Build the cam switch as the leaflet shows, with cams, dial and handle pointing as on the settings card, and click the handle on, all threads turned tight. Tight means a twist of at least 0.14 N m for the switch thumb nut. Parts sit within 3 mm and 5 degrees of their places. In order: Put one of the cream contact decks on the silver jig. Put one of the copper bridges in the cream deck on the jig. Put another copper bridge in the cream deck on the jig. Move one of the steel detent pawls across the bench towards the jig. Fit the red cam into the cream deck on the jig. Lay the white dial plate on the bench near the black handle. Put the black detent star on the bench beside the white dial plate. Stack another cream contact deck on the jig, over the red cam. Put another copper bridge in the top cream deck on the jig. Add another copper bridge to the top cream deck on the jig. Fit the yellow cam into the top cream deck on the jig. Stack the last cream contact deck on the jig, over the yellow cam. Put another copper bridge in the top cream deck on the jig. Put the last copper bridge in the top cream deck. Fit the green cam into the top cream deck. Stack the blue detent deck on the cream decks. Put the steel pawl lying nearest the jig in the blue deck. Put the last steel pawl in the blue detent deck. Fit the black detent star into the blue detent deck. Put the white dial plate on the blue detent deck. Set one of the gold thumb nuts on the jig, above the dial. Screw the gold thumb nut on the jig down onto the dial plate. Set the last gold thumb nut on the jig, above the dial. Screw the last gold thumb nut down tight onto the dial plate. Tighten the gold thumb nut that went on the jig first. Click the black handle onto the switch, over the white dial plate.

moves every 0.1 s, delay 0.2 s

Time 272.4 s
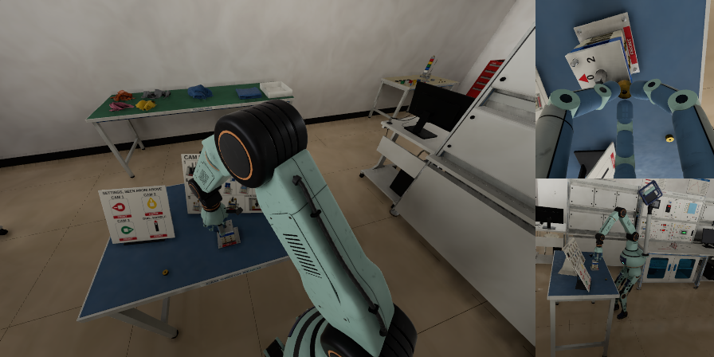C543 R456661346500600500484500401013t500486647i513507647m488507646e501537304

R500502500501446500500t500505500i496497500m504498500
R500501500501466500500t500505500i496497500m504497500
R500501500500487500500t500505500i496497500
Rt500502498i497497497m503498498
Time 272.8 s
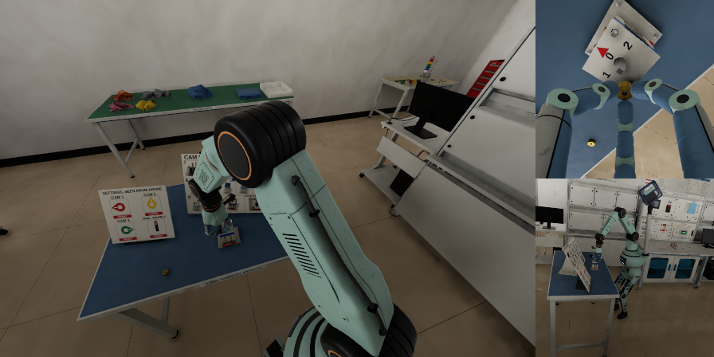C543 R456662346500600501555501416011t500487647i512507647m488507647e501537304

Rt500505496i493495495m507497495
hold
hold
R500501500t500503499i493496497m506497497
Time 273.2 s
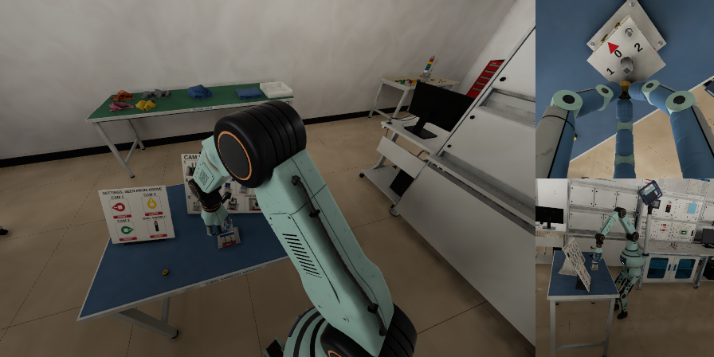C543 R456662346500600500557500418007t500489645i510506646m490506645e501537304

Rt500503499
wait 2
R500502500500525500500m506497497
R500502500500550500500
R500502500500560500500
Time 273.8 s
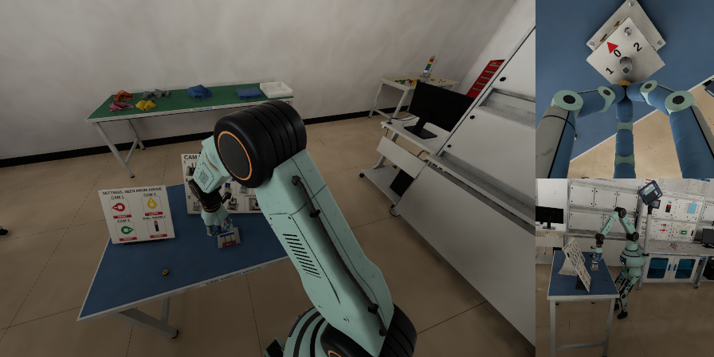C543 R456662346500600501535501406005t500491645i509505646m490505645e501537304

R500502500500560500500
R500502500499560501500
R500502500499561501500
R501502500500561500500
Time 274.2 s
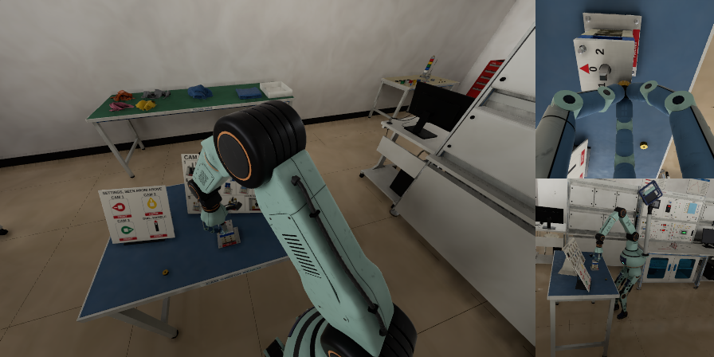C543 R456662346500600500459500409005t500491645i509505646m490505645e501537304

R501502500500560500500
R501502500500561500500
R501502500499560500500
R501502500499560501500
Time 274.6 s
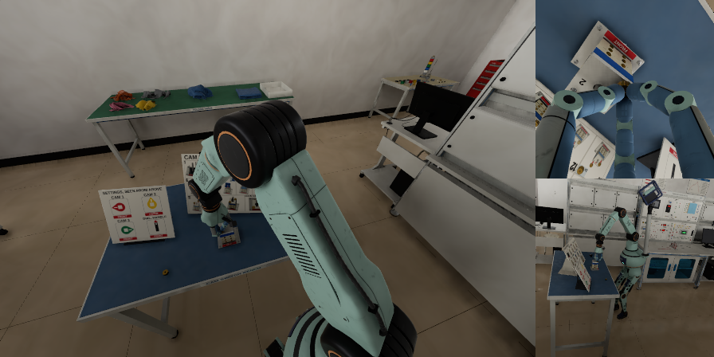C543 R456662346500600501401500486005t500491645i509505646m490505646e501537304

R501502500500560500500
R501502500500560500500
R501502500500560500500
R501502499499560500500
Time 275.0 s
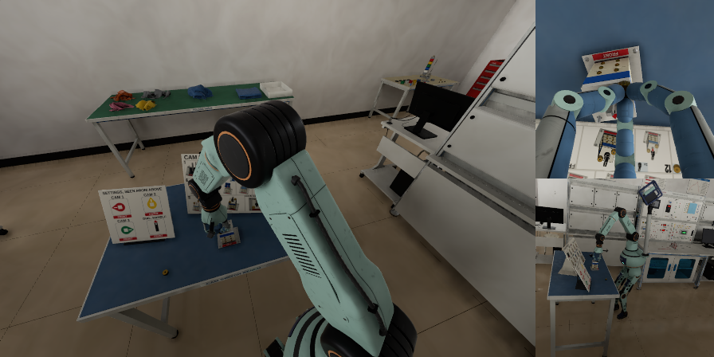C543 R456662346500600501427500568005t500491645i510505646m490506645e501537304

R500502499499561501500
R500502499500561500500
R500502499500560500500
R500502499500559500500
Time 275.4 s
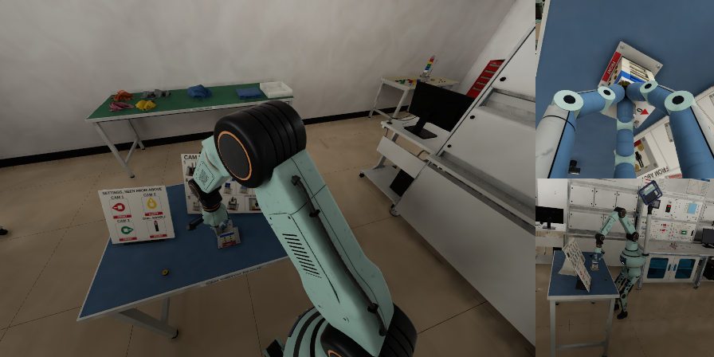C543 R456662346500600500508500600005t500491645i509505646m490506646e501537304

R500502499500561501500
R500502499500561501500
R500502500499561500500
R500502500499560500500
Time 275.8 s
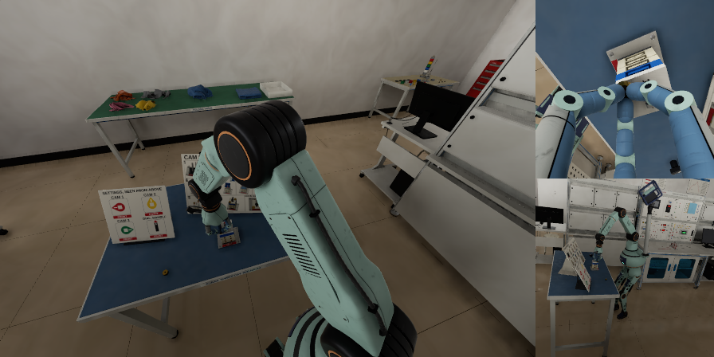C543 R456662346500600501583500556005t500491645i510505646m491506645e501537304

R500502499500560500500
R500502499500561500500
R500501500500556501500
R500500500500536500500t500501500i495498498m504497498
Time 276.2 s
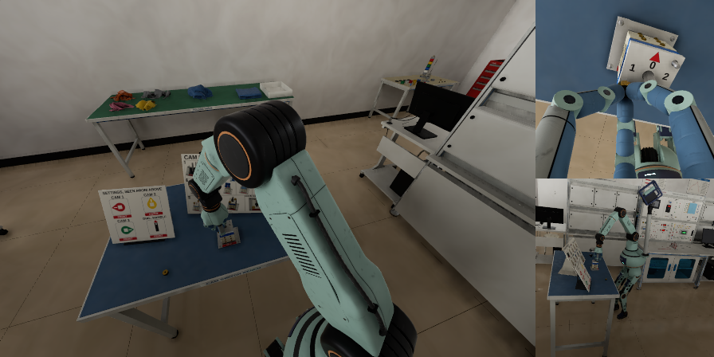C543 R456662346500600500596500472005t500491645i510505646m491506645e501537304

R500499500500509500500t500498501i499500500m500499500
R500498500500478500500t500496502i502502501m497501501
R500498500500454500500t500495501i503503500
R499499500500442500500i503502501m497502501
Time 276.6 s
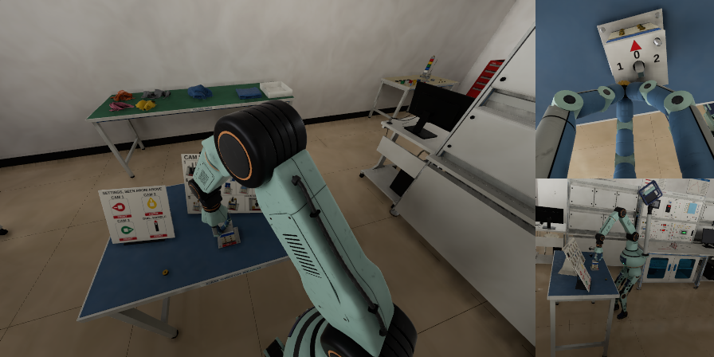C543 R456661346500600500597500475007t500488646i510506646m490506646e501537304

R499500500500441500500i502501500
R500501500500441499500
R501501500500441499500
R500500500500442500500
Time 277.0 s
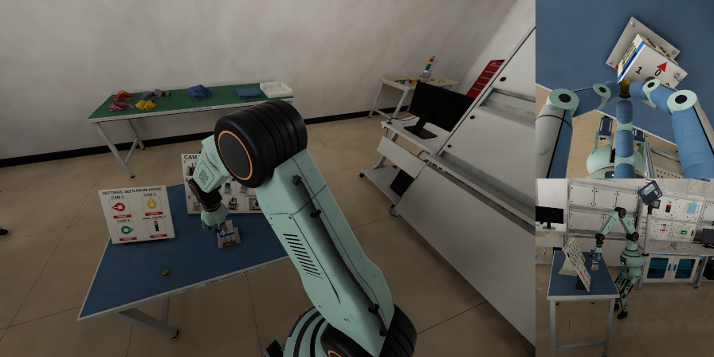C543 R456661346500600500586500551013t500486646i512507646m488507647e501537304

R500500500500441500500
R500500500500441500500
R500500500500440500500
R500500500500441500500
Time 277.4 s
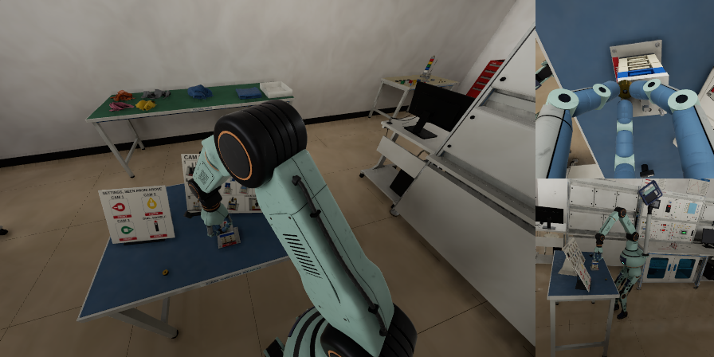C543 R456662346500600500503500600013t500486646i512507646m487507647e501537304

R500500500500442499500
R500500500500441499500
R500500500500440500500
R500500500500441500500
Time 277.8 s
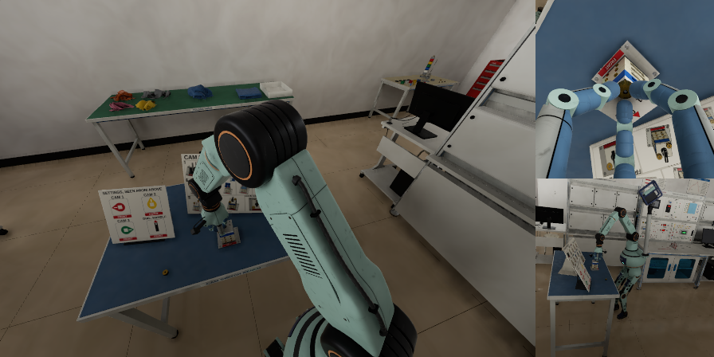C543 R456661346500600500432500573013t500486646i512507646m487507647e501537304

R500500500500442500500
R500501500500441499500
R500501500501441499500
R500500500500442500500
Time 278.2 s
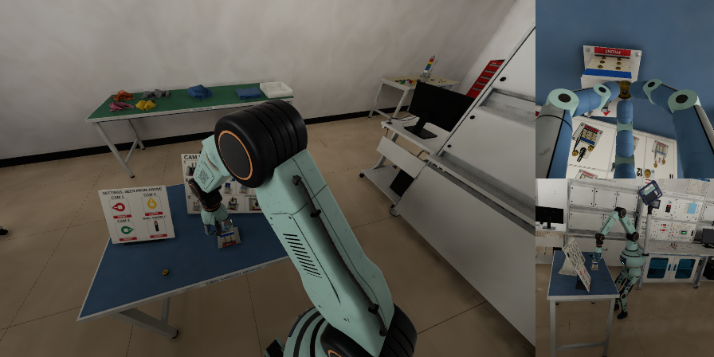C543 R456662346500600500400500492013t500486646i512507646m487507647e501537304

R500499500500440500500
R500500500500441500500
R500500500500442500500
R500500500501441499500
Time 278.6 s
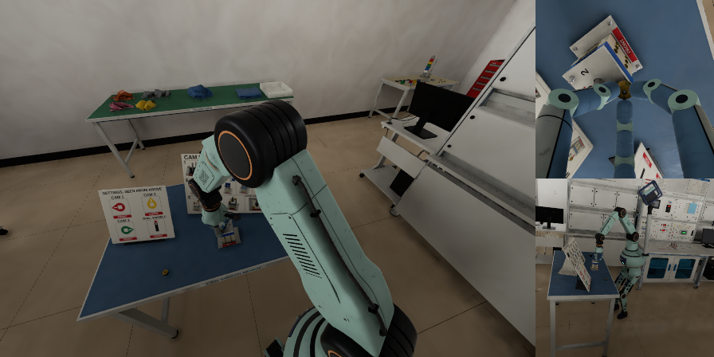C543 R456662346500600500452500412013t500486646i512507646m487507647e501537304

R500500500501440500500t500499500i501501500m499501500
R500502500500441500500
R500503500500445499500t500504500i496498500m504498500
R500502500500466499500i496498500
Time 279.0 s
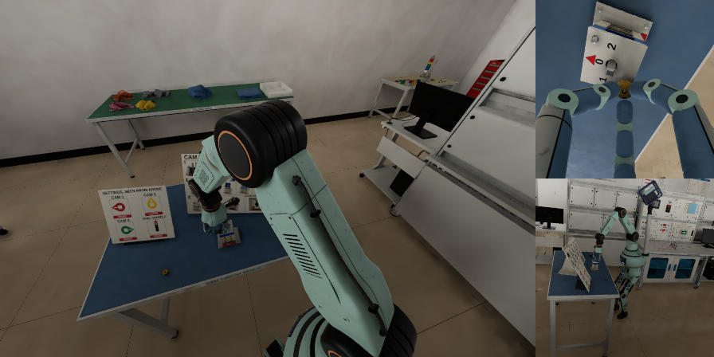C543 R456662346500600500539500408015t500485646i513508646m487508647e501537304

R500501500500488500500
Rt500501499i498498498m503498498
R500501500t500504497i494495495m507496495
hold
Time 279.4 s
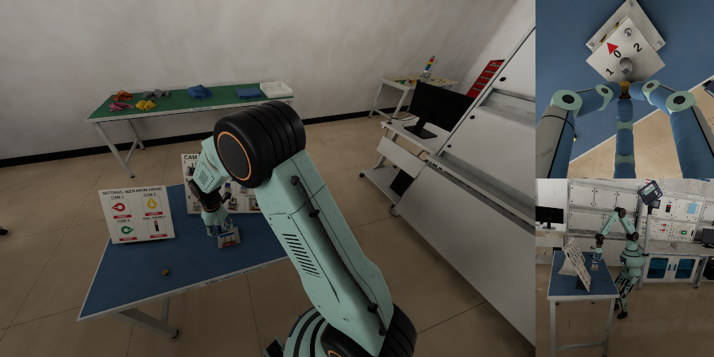C543 R456662346500600500557500418009t500487646i510507646m489506646e501537304

Rt500505498i493496497m507496496
Rt500504499i493496497m507496497
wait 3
R500502500500525500500
R500502500500550500500
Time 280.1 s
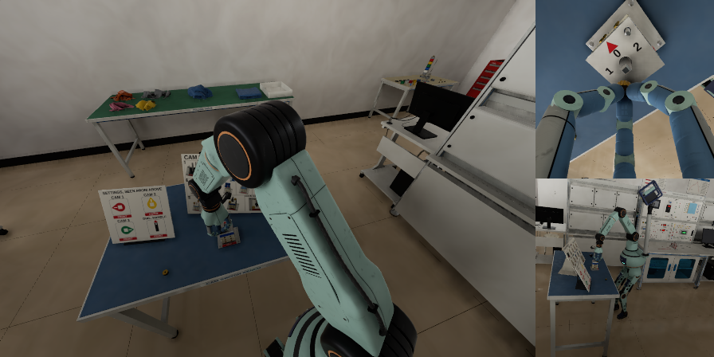C543 R456662346500600500557500418005t500490645i509505646m491505646e501537304

R500502501500559501500
R500502501500560501500
R500502501500560500500
R500502500499560500500
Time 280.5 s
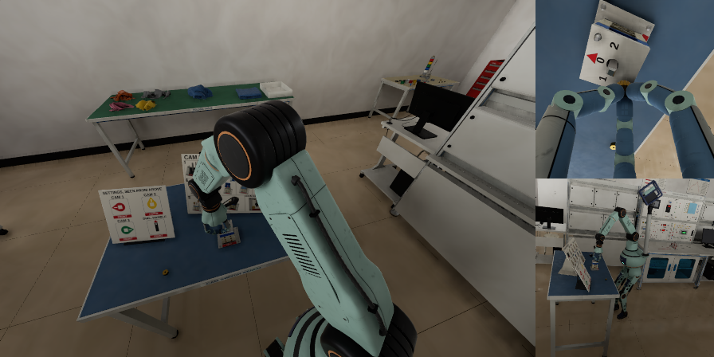C543 R456662346500600500491500400005t500491645i509505646m491505646e501537304

R500502500500561500500
R501502500500560500500
R501502500500560500500
R501502500499561501500
